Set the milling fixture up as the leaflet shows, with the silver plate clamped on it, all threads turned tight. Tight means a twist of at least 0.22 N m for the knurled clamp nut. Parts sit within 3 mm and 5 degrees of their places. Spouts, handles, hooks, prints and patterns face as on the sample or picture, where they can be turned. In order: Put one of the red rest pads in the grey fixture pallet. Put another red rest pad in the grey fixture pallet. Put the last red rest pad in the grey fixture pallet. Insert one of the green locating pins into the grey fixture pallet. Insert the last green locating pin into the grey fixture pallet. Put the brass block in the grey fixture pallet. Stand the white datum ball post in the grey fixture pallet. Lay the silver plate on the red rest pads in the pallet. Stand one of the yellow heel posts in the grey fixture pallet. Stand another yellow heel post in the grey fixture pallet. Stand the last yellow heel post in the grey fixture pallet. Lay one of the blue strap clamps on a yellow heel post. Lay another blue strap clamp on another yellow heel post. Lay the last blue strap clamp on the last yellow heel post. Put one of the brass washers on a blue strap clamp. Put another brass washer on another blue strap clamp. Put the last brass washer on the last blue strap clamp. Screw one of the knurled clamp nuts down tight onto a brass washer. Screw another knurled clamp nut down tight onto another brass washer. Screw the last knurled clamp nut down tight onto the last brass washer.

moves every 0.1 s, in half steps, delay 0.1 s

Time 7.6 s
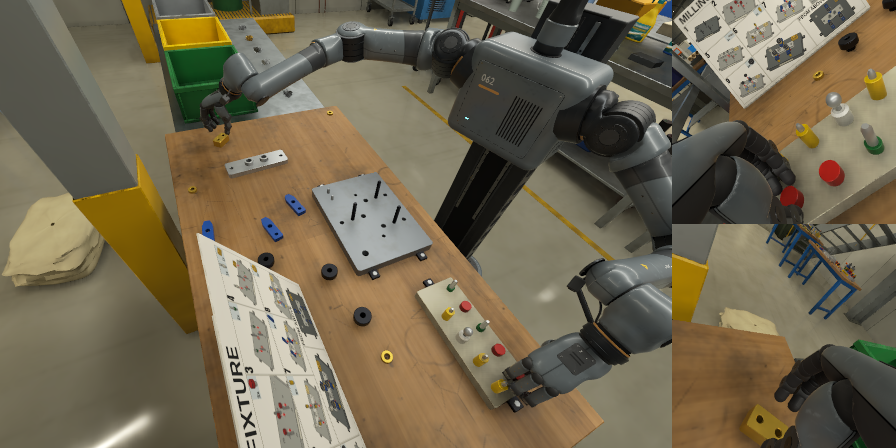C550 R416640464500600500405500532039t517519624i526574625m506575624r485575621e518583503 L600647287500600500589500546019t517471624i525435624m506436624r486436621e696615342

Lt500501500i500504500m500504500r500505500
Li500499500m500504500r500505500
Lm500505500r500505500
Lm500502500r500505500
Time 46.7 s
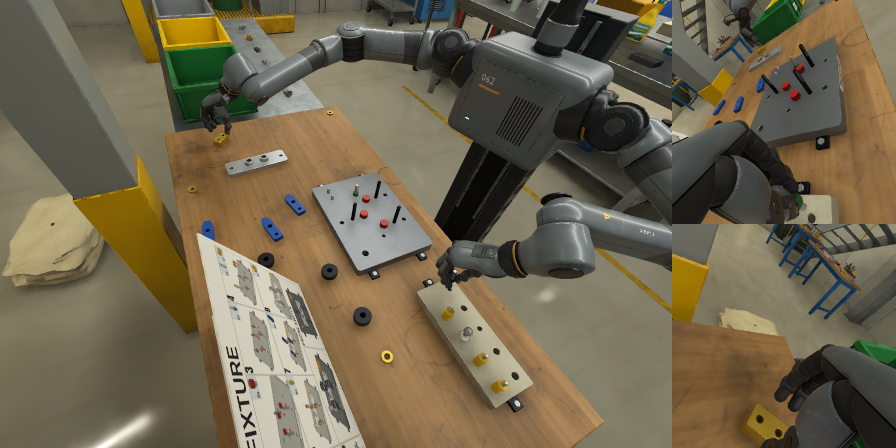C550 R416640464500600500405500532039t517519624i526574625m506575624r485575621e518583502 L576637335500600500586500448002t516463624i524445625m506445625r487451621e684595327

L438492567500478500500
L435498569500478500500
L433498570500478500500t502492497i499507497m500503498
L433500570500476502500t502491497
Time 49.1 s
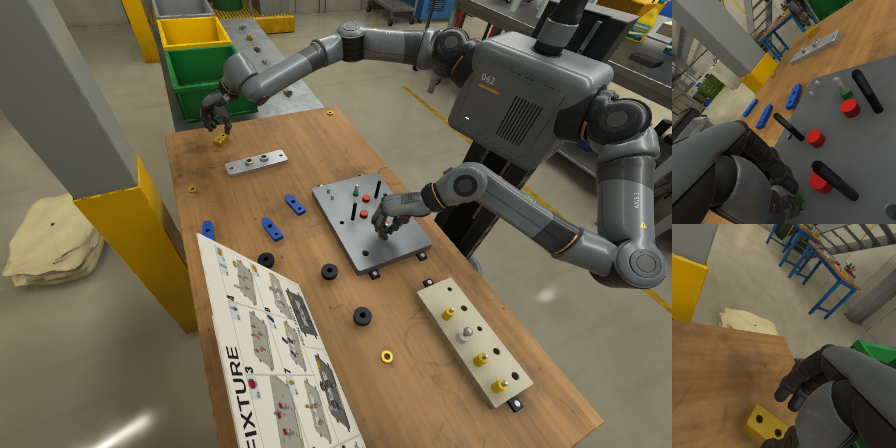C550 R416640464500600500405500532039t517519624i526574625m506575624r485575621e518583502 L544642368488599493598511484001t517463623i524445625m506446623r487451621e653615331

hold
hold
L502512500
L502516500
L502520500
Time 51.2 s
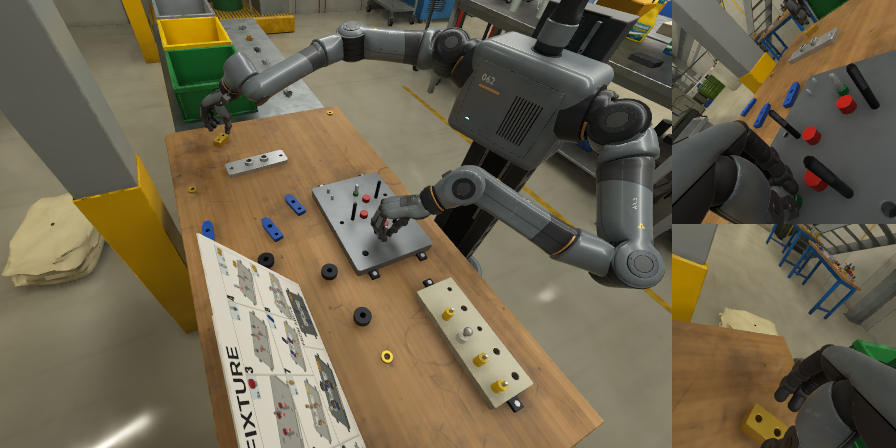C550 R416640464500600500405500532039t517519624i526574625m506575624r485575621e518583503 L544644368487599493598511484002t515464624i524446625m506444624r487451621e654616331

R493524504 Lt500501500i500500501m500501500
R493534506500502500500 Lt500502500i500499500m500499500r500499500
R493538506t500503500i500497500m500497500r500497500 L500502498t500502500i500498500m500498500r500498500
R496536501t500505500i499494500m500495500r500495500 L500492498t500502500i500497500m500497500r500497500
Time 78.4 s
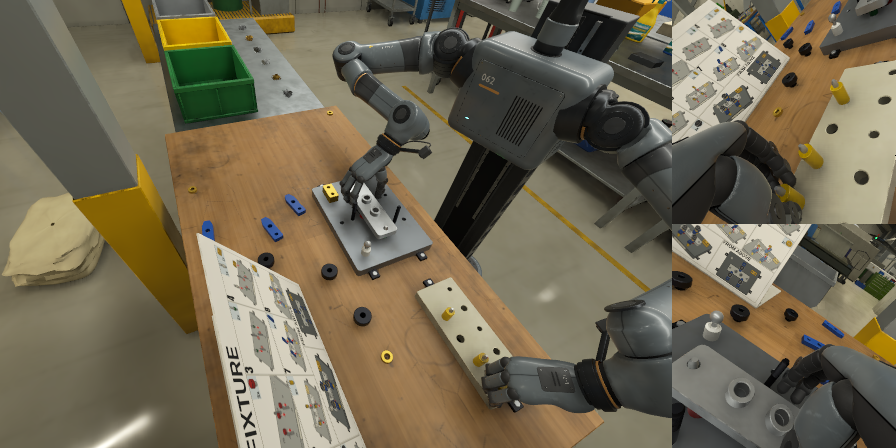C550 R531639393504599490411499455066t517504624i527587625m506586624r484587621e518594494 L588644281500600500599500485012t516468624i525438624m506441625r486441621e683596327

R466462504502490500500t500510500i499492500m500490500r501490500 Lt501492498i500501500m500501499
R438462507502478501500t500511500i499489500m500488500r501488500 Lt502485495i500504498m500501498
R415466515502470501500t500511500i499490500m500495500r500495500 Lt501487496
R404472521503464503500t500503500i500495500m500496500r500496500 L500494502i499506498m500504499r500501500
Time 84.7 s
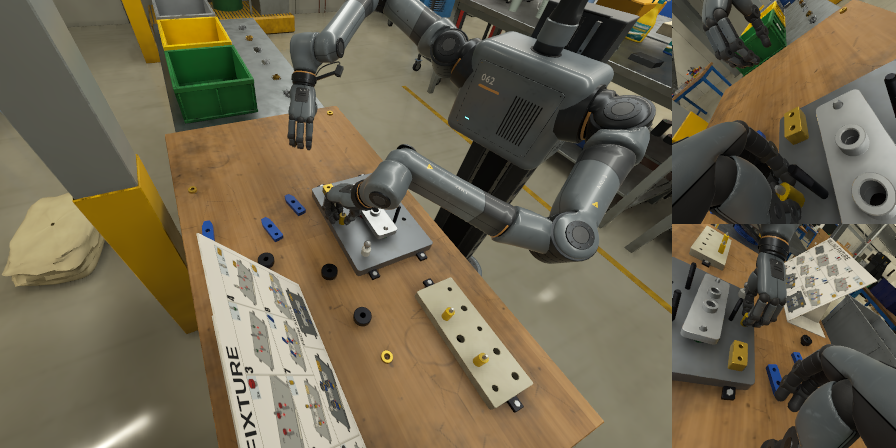C550 R489623431500600500491500400040t517519624i526575625m506575624r485575621e538555527 L517643377499600501571502429012t516467623i525437624m506441624r487444621e619607338

L500466500t500506500i501495500m500493500r499493500
L503462495t500503500i500498500m500496500
L519460477t500503500i500499500m500496500r499492500
L537460456i500501500
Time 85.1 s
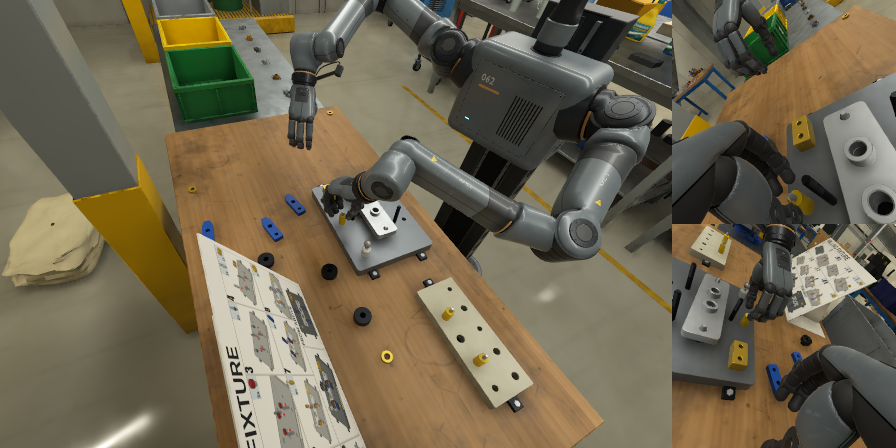C550 R489623432500600500491500400040t517519624i526575625m506575624r485575621e538555527 L517637376498600501571502429021t516472623i525433624m506435624r486438621e618604337

L554470433r500497500
L565484418
L567494412500500498500
L566498414
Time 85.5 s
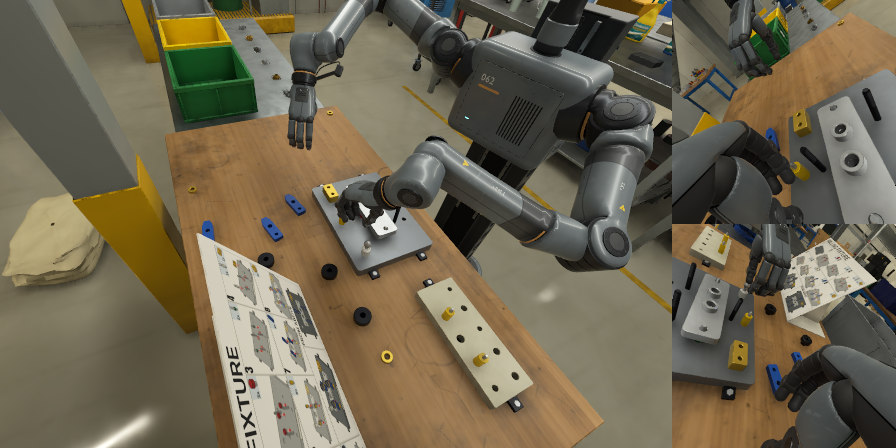C550 R489623432500600500491500400040t517519624i526575625m506575624r485575621e538555527 L527631363498600501571502430022t516472623i525434624m506434624r486433621e629603331

L567500414
L567500414
L567500414e566486482
L567502414
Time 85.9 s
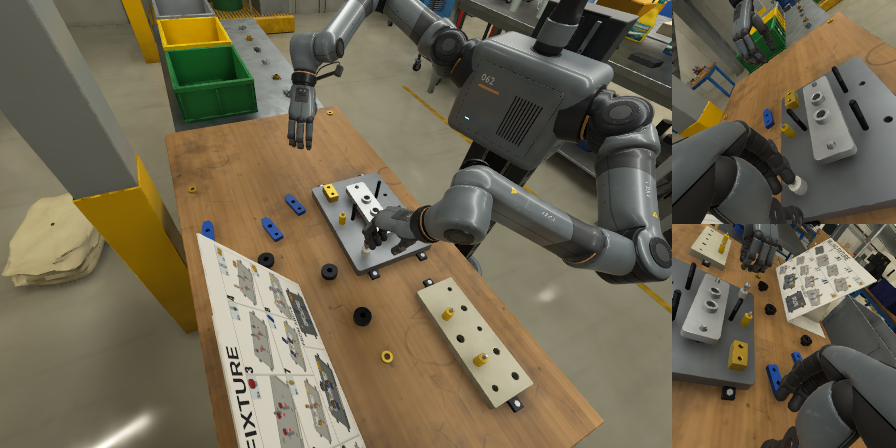C550 R489623431500600500491500400040t517519624i526575625m506575624r485575621e538555527 L542630344498600501571502430022t516472623i525434624m506434624r486433621e644602326

L567502414
L567500412
L566500414
L566500414
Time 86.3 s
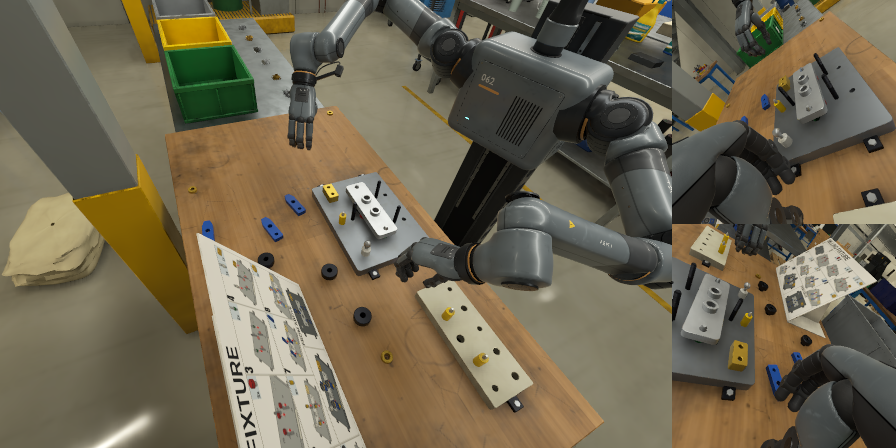C550 R489623431500600500491500400040t517519624i526575625m506575624r485575621e538555527 L557630325499600501571502430022t516472623i525434624m506434624r486433621e657600323

L567502414498500499500
L567504414
L564506416500500498500e526480498
L559508422
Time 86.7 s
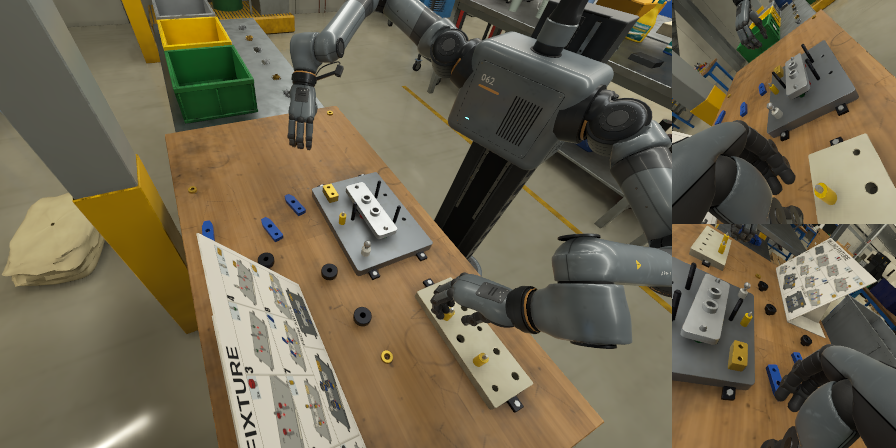C550 R489623431500600500491500400040t517519624i526575625m506575624r485575621e538555527 L572631307499600500571501430022t516472623i525434624m506434624r486433621e666597323

L545510442
L532514461
L516510480
hold
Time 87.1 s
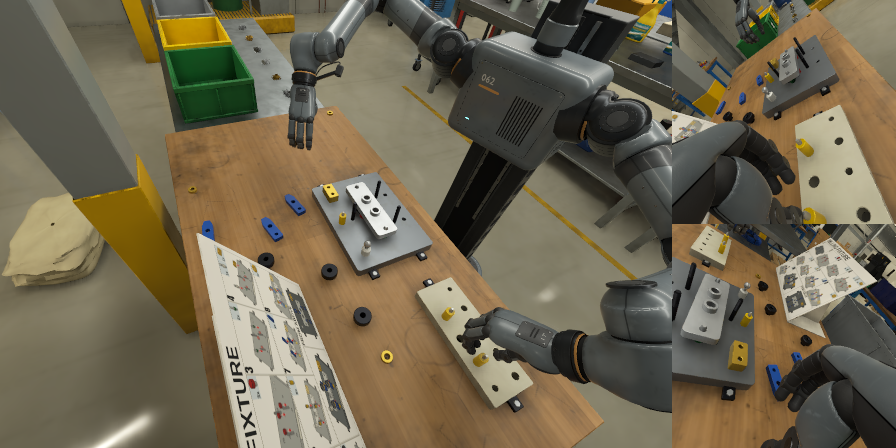C550 R489623431500600500491500400040t517519624i526575625m506575624r485575621e538555527 L582633294499600500571501430022t516472623i525434624m506434624r486433621e669595323

hold
hold
hold
L500510500
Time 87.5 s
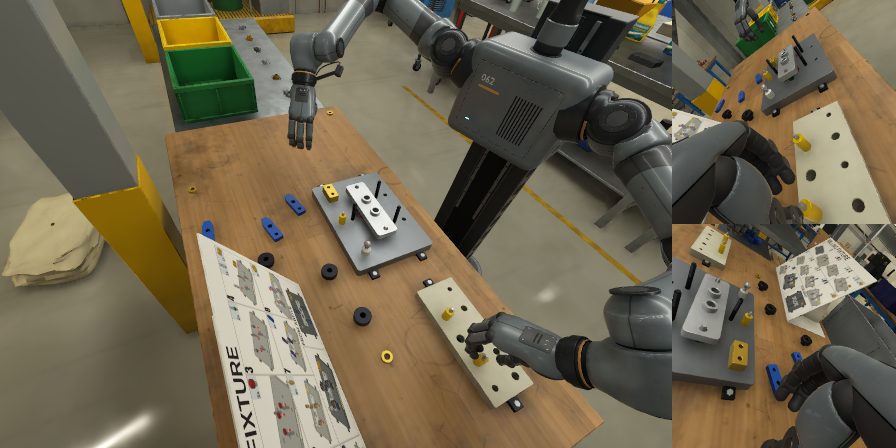C550 R489623432500600500491500400040t517519624i526575625m506575624r485575621e538555527 L583634293500600500571501430022t516472623i525434624m506434624r486433621e669595323

L500522500
L500534500
L500540500t501497500i500501500m500502500r500503500
L500536500t501495500i500504500m500504500r501506500
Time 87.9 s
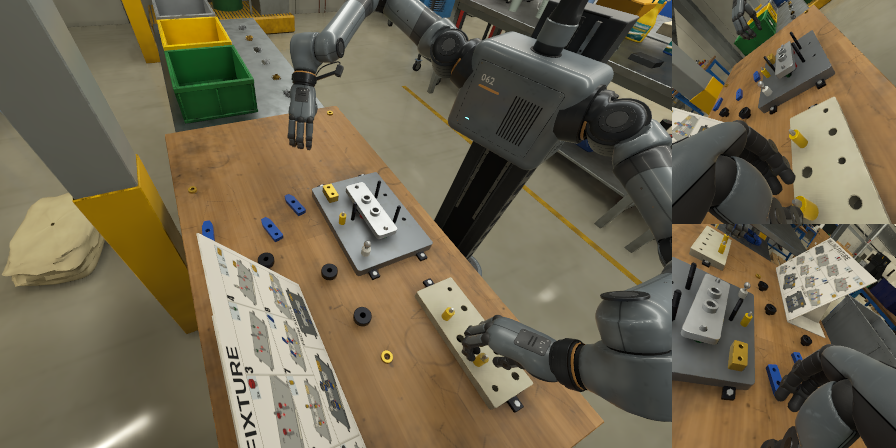C550 R489623432500600500491500400040t517519624i526575625m506575624r485575621e538555527 L583638293500600500571500430022t516472623i525434624m506434624r486433621e669597323

R500500500 L500526500m500504500
L502514500t500501500i500504500m500504500r501506500
L502506500i500504500m500504500r501506500
Li500504500m500504500r501506500
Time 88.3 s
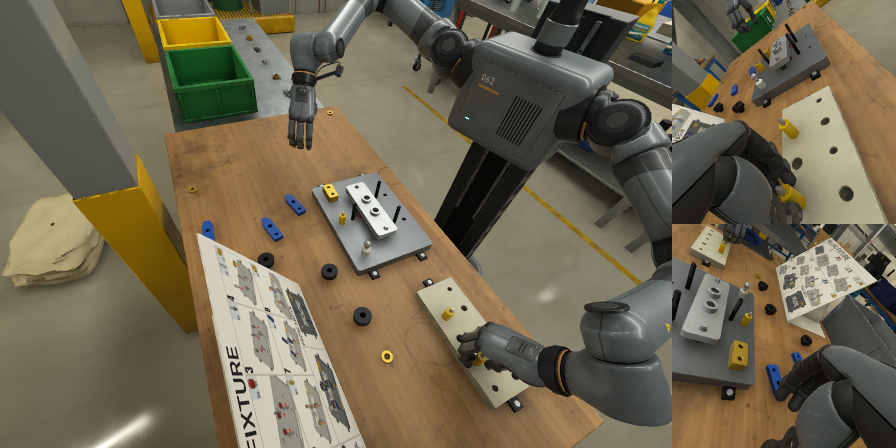C550 R489623431500600500491500400040t517519624i526575625m506575624r485575621e538555527 L583644293500600500571501430014t517469624i525438624m506438624r486439621e669599324

Li500504500m500505500r501506500
Li500504500m500505500r500505499
Li500499500m500505500
Lt500497500i500501500m500500499r500501500
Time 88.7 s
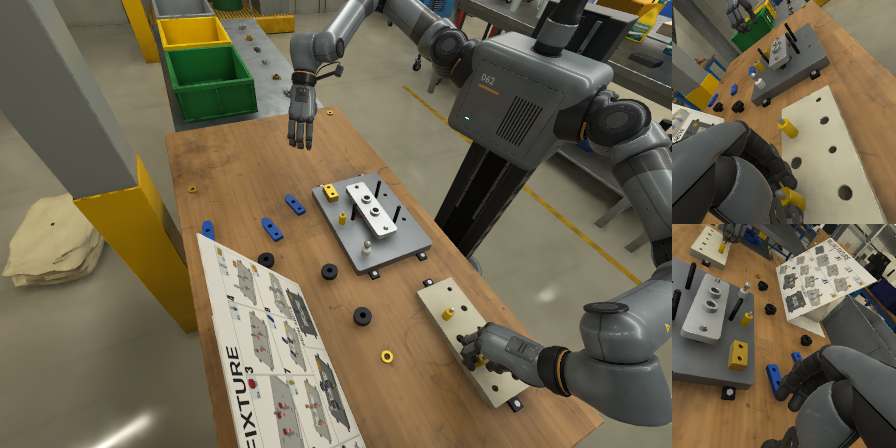C550 R489623431500600500491500400040t517519624i526575625m506575624r485575621e538555527 L583644293500600500571501430013t517472624i525441625m506443625r487447621e669599324

L500496500t501490498i500504499m500500499
L500476500t501487497i499507498m500501499
L501452504t501490497i500505498m500502499
L503438520500504500500t501491497i499507497m500503498
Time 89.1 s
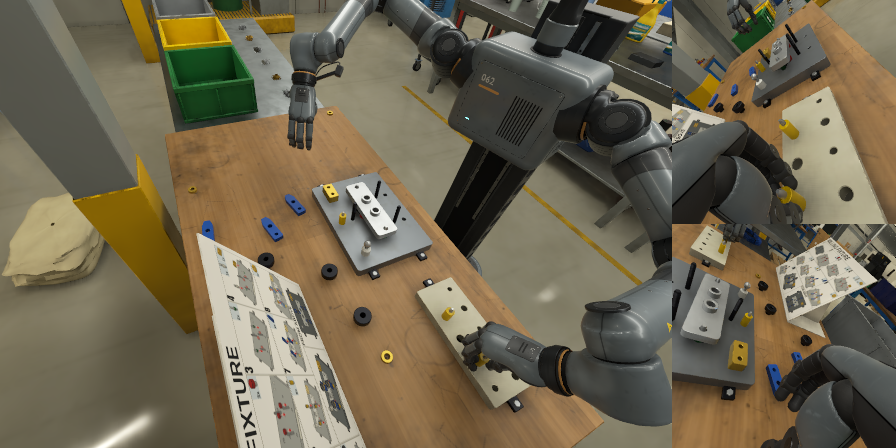C550 R489623431500600500491500400040t517519624i526575625m506575624r485575621e538555527 L583642293500600500571501430011t517469623i525441625m506443624r487448621e669598324

L506432540500508500500t501490497m500504498
L510442567500512500500t502489497i499508497e531476501
L510458592500518500500t502487496i499508497e536478504
L510474607500522500500t502486496i499509497
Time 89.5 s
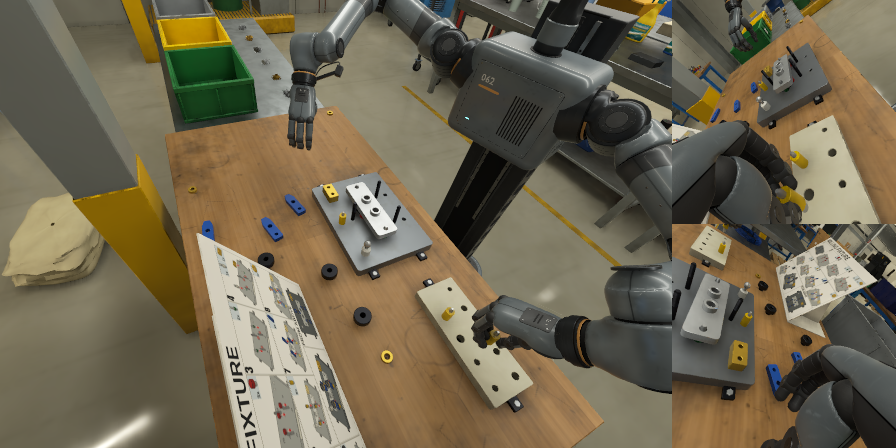C550 R489623431500600500491500400040t517519624i526575625m506575624r485575621e538555527 L584629301499600500567500426010t516469623i525442624m506444624r487448621e673594323

L506486610502522500500m500505498
L500494611502524500500
L494498613502524500500
L490500612500526500500
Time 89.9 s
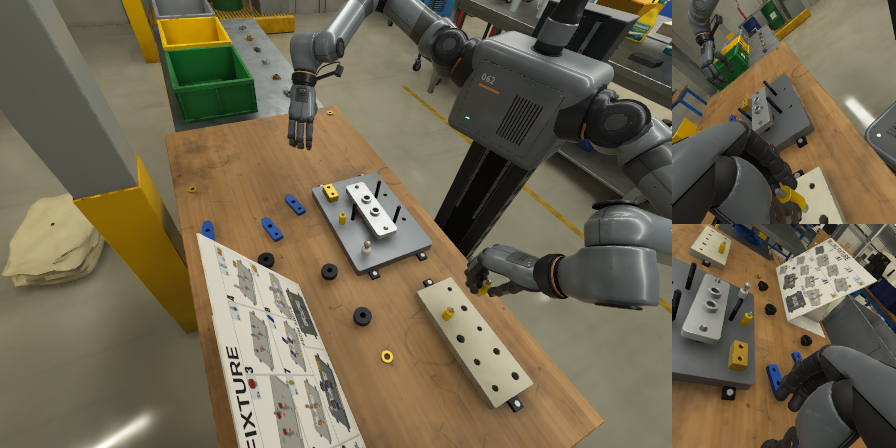C550 R489623431500600500491500400040t517519624i526575625m506575624r485575621e538555527 L585625324500600500554500416009t516468623i525442625m506444624r487448621e679592325

L486500611500528500500
L477500609502528500500
L470500606502528500500
L461500602500530500500
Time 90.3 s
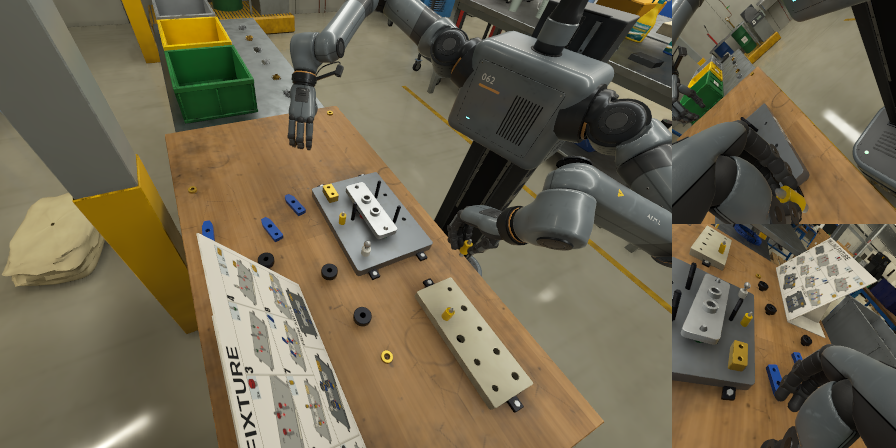C550 R489623431500600500491500400040t517519624i526575625m506575624r485575621e538555527 L582625348500600500536500407009t516469623i525442625m506444624r487448621e673596324

L452500600500530500500
L443502596502530500500
L437510587502530500500
L436530573500528502500
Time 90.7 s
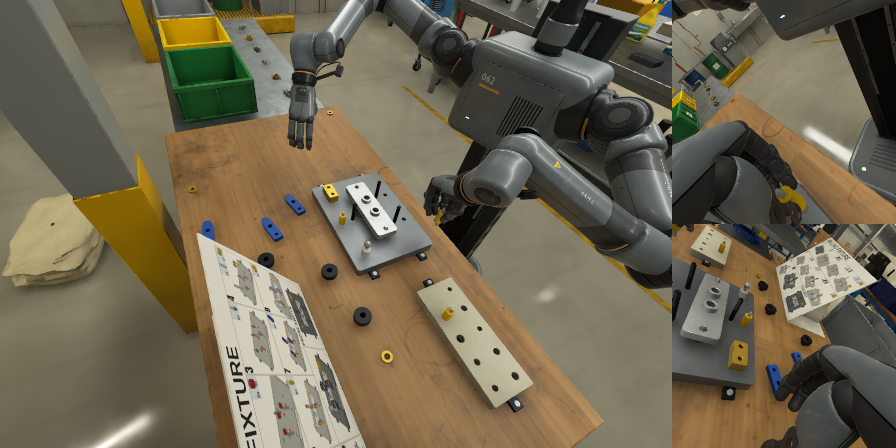C550 R489623431500600500491500400040t517519624i526575625m506575624r485575621e538555527 L571625370500600500514500401009t516469623i525442625m506444624r487448621e653601324

L440546558500524502500
L461550534500516502500e453514520
L483544514
L496526501500502502500
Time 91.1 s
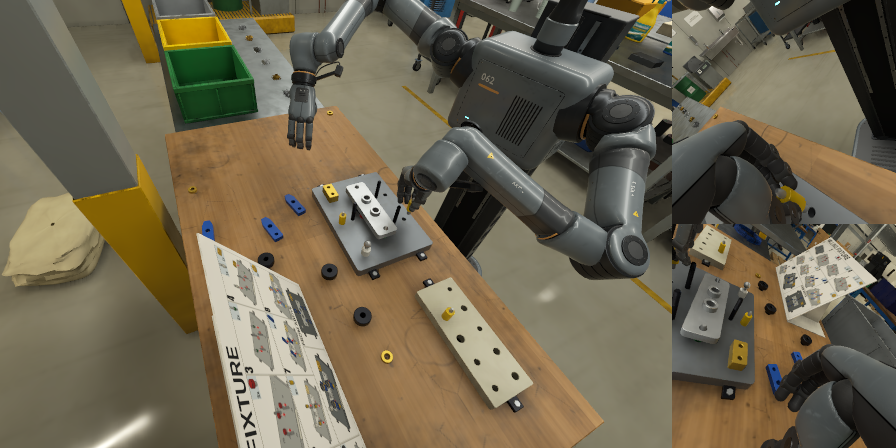C550 R489623432500600500491500400040t517519624i526575625m506575624r485575621e538555527 L559634383501600500496500400009t516469623i525442625m506444624r487448621e635605329

L501510498
hold
hold
L500500500
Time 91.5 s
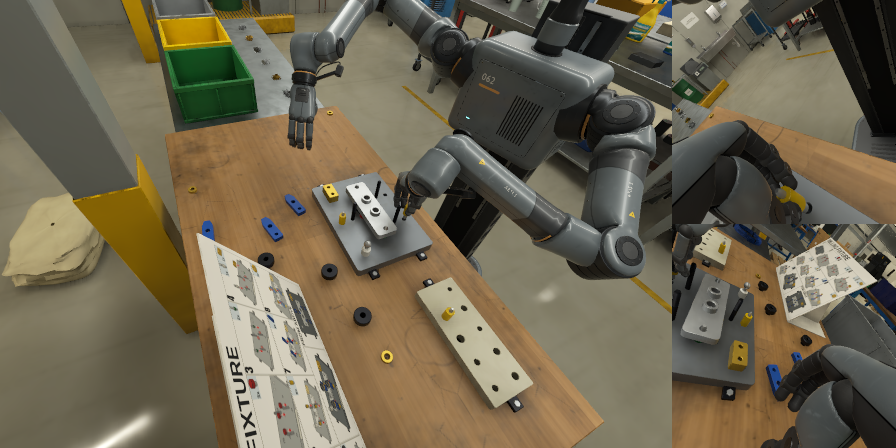C550 R489623431500600500491500400040t517519624i526575625m506575624r485575621e538555527 L559638383500600500495500400009t516469623i525442625m506444624r487448621e635606330

L500504502
L501506504
L501508504
L500510502
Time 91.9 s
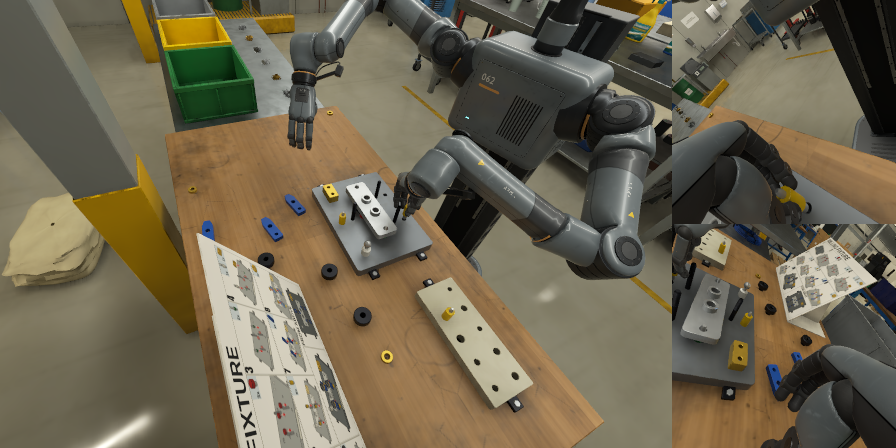C550 R489623431500600500491500400040t517519624i526575625m506575624r485575621e538555527 L559638384500600500495500400009t516469623i525442625m506444624r487448621e635607330

L500512500
L502512500
L502510500
L500510500
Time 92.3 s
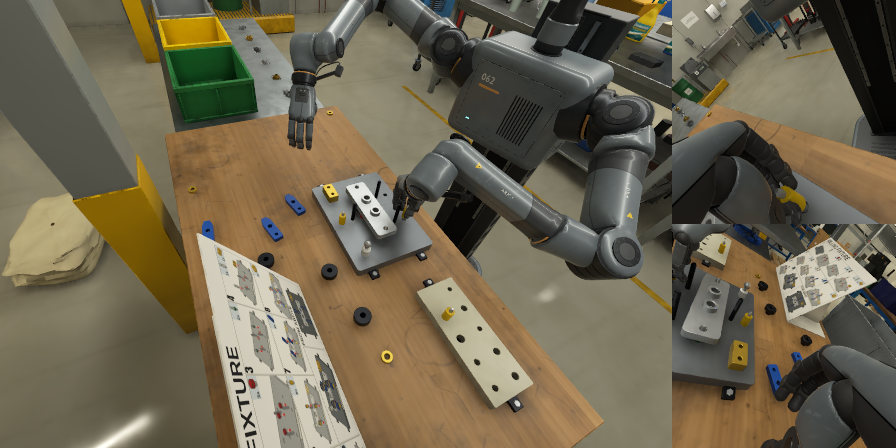C550 R489623431500600500491500400040t517519624i526575625m506575624r485575621e538555527 L559641384500600500495500400009t516469623i525442625m506444624r487448621e635608330

L500512500
L500512500
L500508500
hold
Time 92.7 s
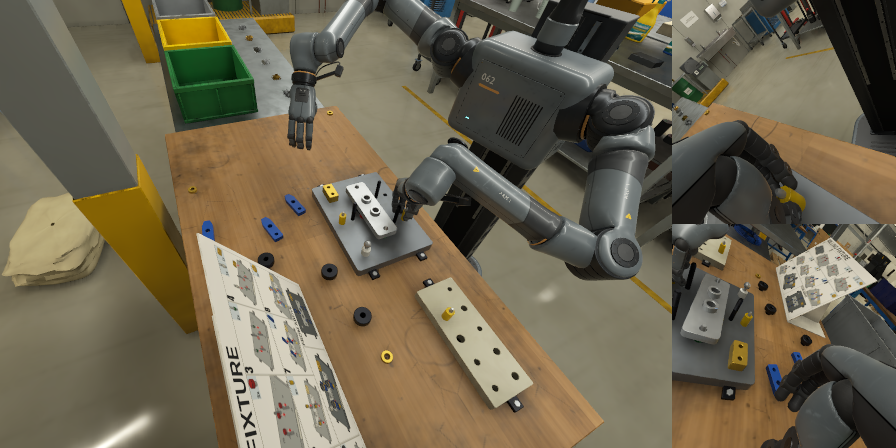C550 R489623431500600500491500400040t517519624i526575625m506575624r485575621e538555527 L559643384500600500495500400009t516469623i525442624m506444624r487448621e636609331

hold
L500500500
hold
hold
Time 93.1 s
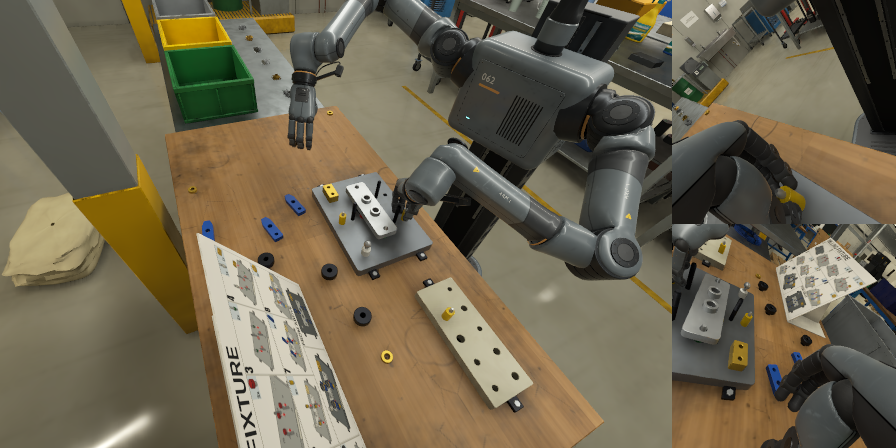C550 R489623432500600500491500400040t517519624i526575625m506575624r485575621e538555527 L559643384500600500495500400009t516469623i525442624m506444624r487448621e636609331

hold
hold
hold
L500500500t502492498i500505498m500502499
L500498500t500499500i500501500m500501500
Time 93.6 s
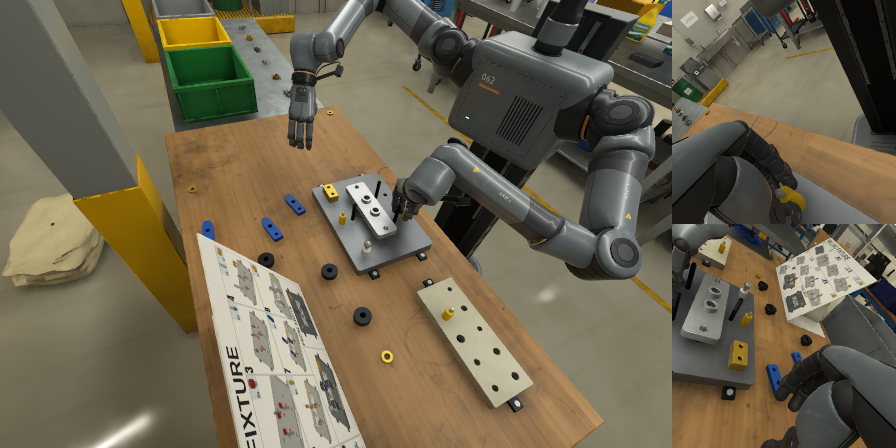C550 R489623432500600500491500400040t517519624i526575625m506575624r485575621e538555527 L559643384500600500495500400009t516469623i525442624m506444624r487448621e636609331

Lt500501500i500499500m500499500r500499500
L500496500t500502500i500499500m500498500r500498500
L500488500t500502500i500498500m500497500r500497500
L502476500t500502500i500497500m500497500r500496500
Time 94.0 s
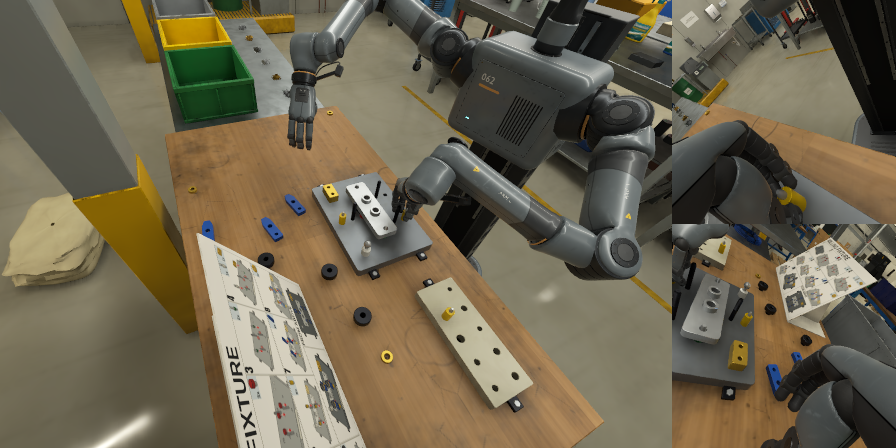C550 R489623431500600500491500400040t517519624i526575625m506575624r485575621e538555527 L559643384500600500495500400014t516471623i525440625m506442624r487446621e636608331

L502468500t500505500i501493500m500491500r499492500
L501462498t500501500i500496500m500495500r499490500
L503450487500498500500t500501500i500497500m500495500
L507442468t500498500r499494500
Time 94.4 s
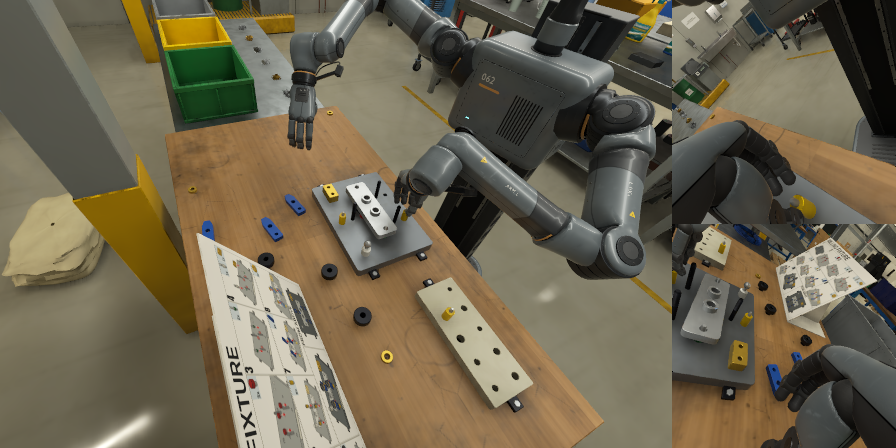C550 R489623432500600500491500400040t517519624i526575625m506575624r485575621e538555527 L559635383500600500495500400023t516474623i525435625m506435624r486438621e635606330

L512452439500498500500
L517470416500496500500
L518486403
L517496401500496500500
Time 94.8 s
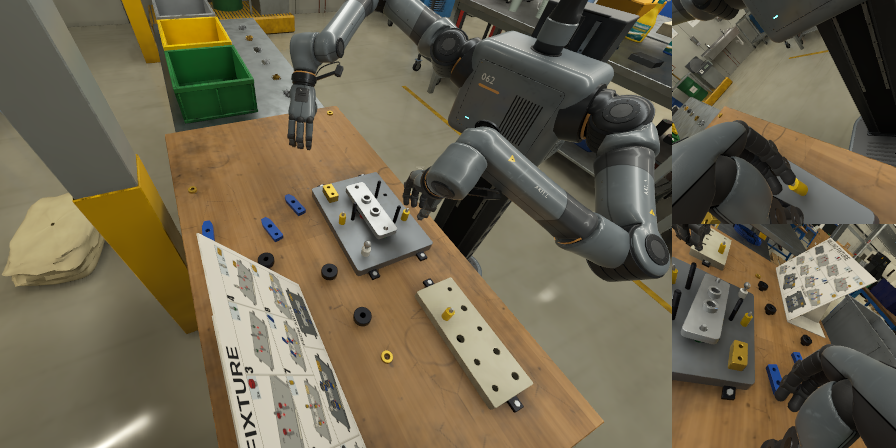C550 R489623432500600500491500400040t517519624i526575625m506575624r485575621e538555527 L562626369499600500497500400022t516473623i525434625m506434624r486433621e639601326

L517500401500494498500
L519500401
L519500401500496500500
L518500403500496500500
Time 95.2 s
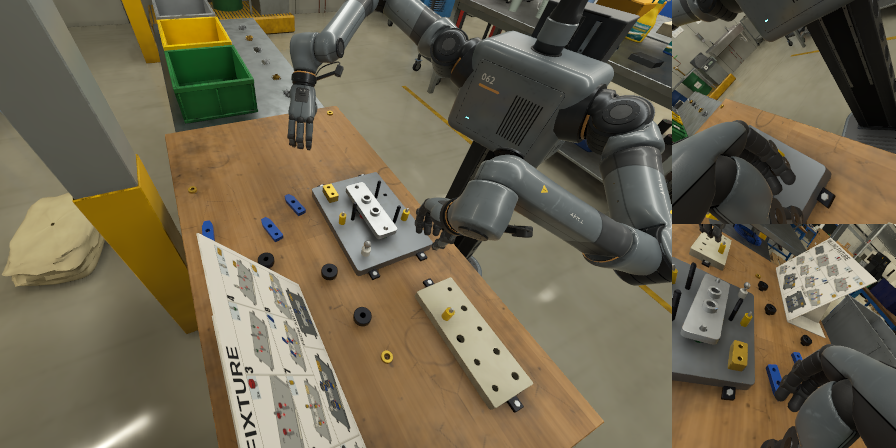C550 R489623431500600500491500400040t517519624i526575625m506575624r485575621e538555527 L566626347500600500500500400022t516473623i525434625m506434624r486433621e647599324

L518502403500496498500e517476492
L518504403498496500500e516460488
L517514407498496500500e510468491
L513522419500496500500
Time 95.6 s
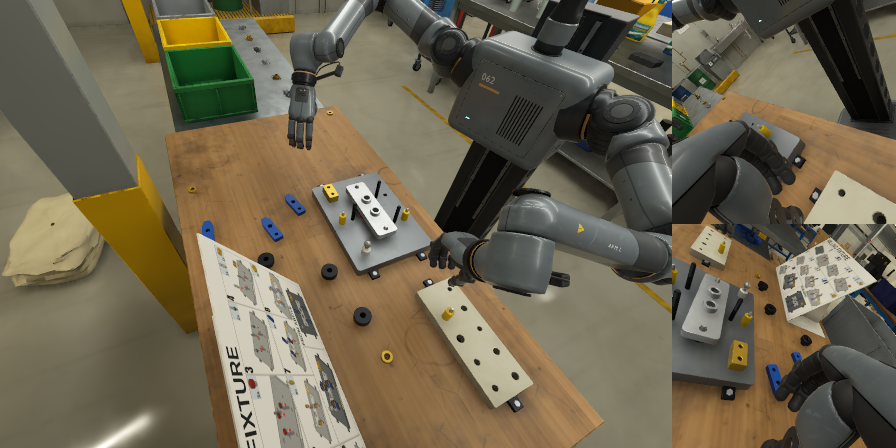C550 R489623431500600500491500400040t517519624i526575625m506575624r485575621e538554527 L570627326499600500504500400022t516473623i525434625m506434624r486433621e650593322

L510530446
L504532472498498500500
L502522491
hold
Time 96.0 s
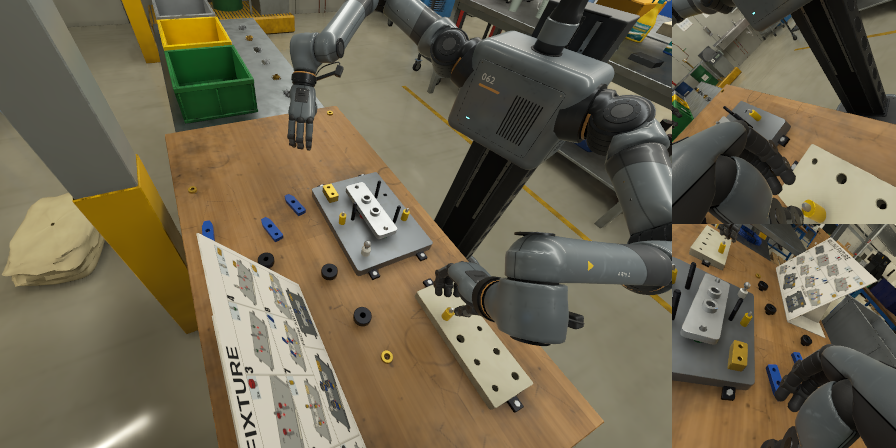C550 R489623431500600500491500400040t517519624i526575625m506575624r485575621e538554527 L572633315499600501506501400022t516473623i525434625m506434624r486433621e650593322

hold
hold
R493494479500508500500r500498500 L501510498500500498500
R486492458500516500500t500504500i500498500m500499500 L503522497
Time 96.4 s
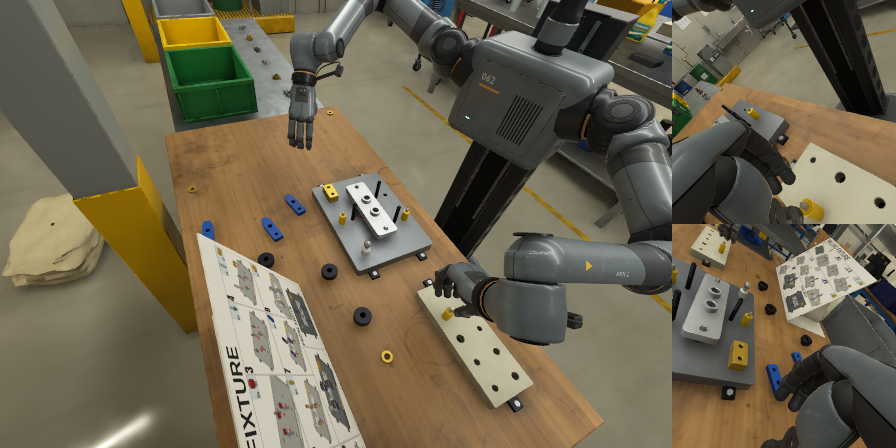C550 R489623431500600500490500400040t517519624i526575625m506575624r485575621e538554527 L572634315499600500506500400022t516473623i525434625m506434624r486433621e651593322

R478500433500526500500t500501500 L501534498
R471512416500534500500t500504500i500498500 L500540498t500497500i500503500m500502500r500503500
R469522407498536500500t500499500 L500536500t500495500i500505500m500504500r500506500
R469528405499536502500 L500528500i500505500
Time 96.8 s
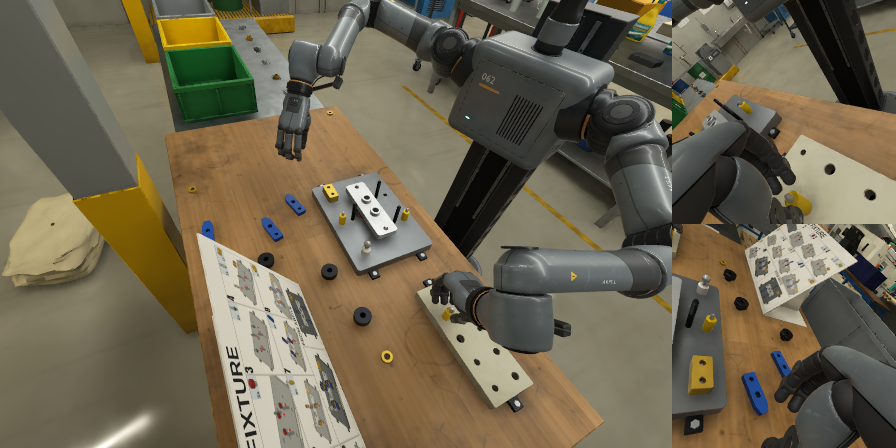C550 R484624416501600500470501405036t517521624i526573625m506574624r485574621e530564521 L572641315500600500506500400020t516471623i525436625m506435624r486435621e650596323

R468530403500538502500i500501500 L500516500t500496500i499505500m500504500r501506500
R468532403500538502500 Lt500501500m500504500r501506500
R468538403499538502500 Li500500499m500504500r501506500
R469542405499538502500 Li500500499m500504500r501506500
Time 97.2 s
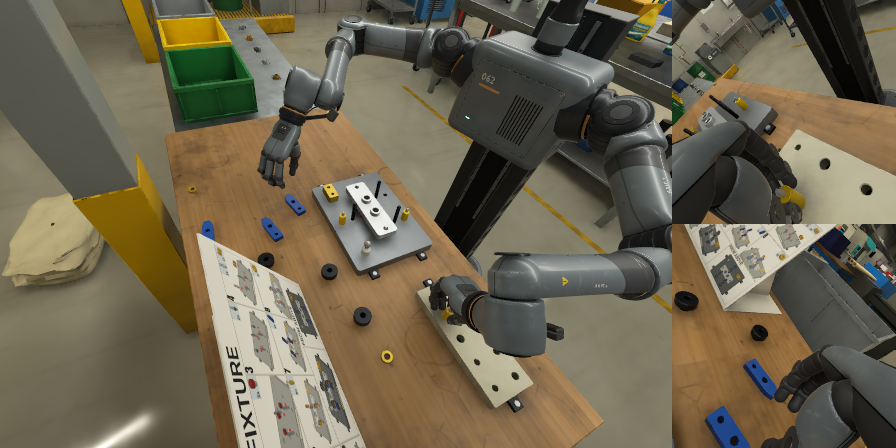C550 R477631395501600501445501417037t517520624i526574625m506574624r485574621e519580504 L572644315500600500506500400013t516470624i525440625m506440624r486442621e650597323

R470544411500536502500 Lm500505500r500505500
R471546416500534502500e492538401 Lt501498500m500499500r500501500
R479542439499524502500 Lt501493498i500503499m500500499
R487534462499516502500 L502496501t501491498i500504499
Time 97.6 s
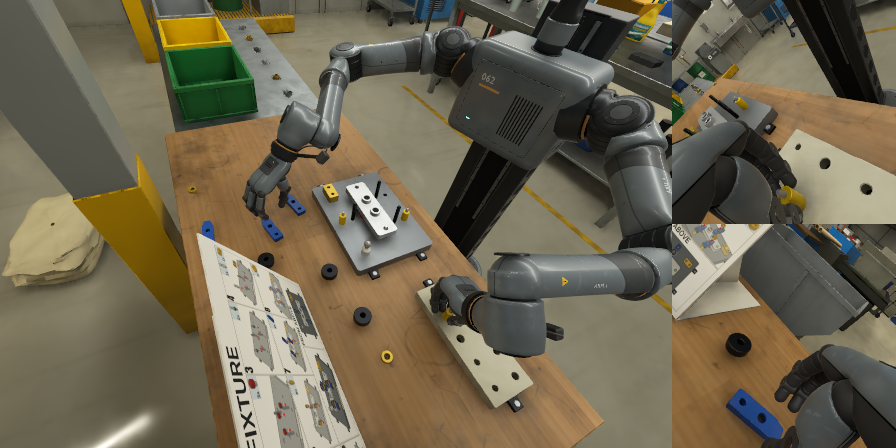C550 R470640377501600500425501433038t517520624i526574625m506574624r485574621e515590482 L572644315500600500506500400013t517470624i525439624m506442625r487447621e650597323

R494520485 L500476502m500501499
R499506496 L501454504t501492498i500505499m500502499
L505436519t501491498i499507498m500503499
L509432539t501491497
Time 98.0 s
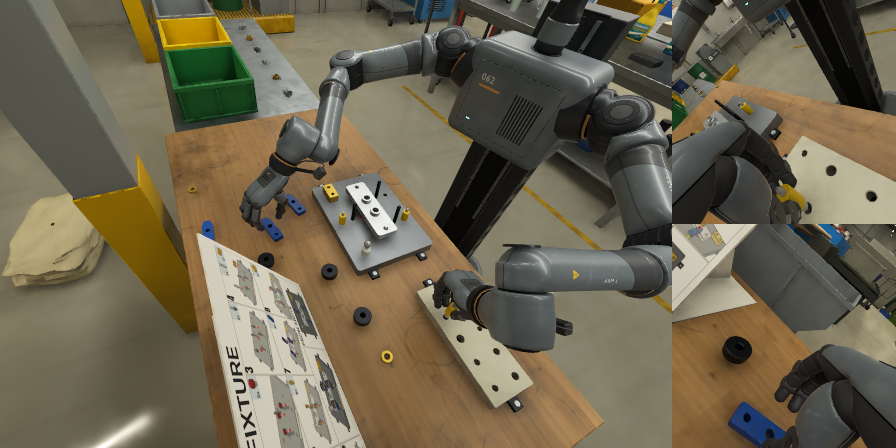C550 R469644373500600500422500437038t517520624i526574625m506574624r485574621e515593476 L572637316500600500506500400010t517467623i525439625m506442624r487446621e651596323

L514442567500502500500t501489497i499508498m500504499e529478493
L516458591t501488496i499508497
L513476606502504500500t502487496i499509497m500504498
L511488613502504500500t502486496i499510497m500505498r500501500
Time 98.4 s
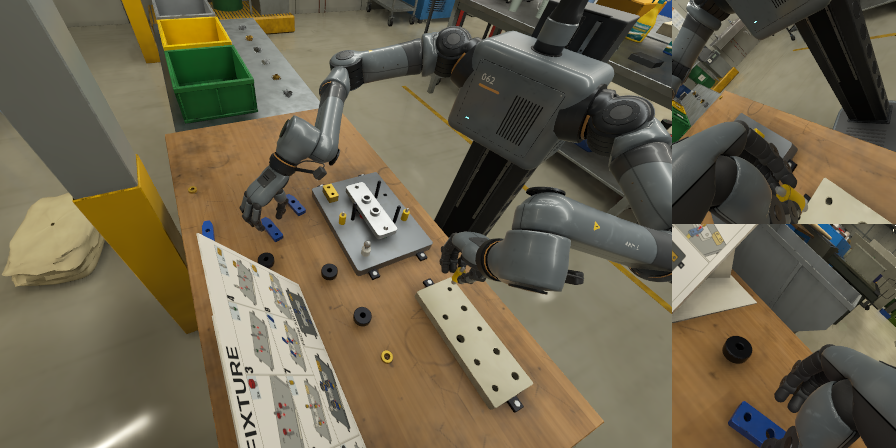C550 R469644373500600500422500437038t517520624i526574625m506574624r485574621e515593476 L575626331500600499505499400009t516467623i525440624m506442624r487446621e657592321

L505494612
L498498612502502500500
L490500612502504500500
L482500611502504500500
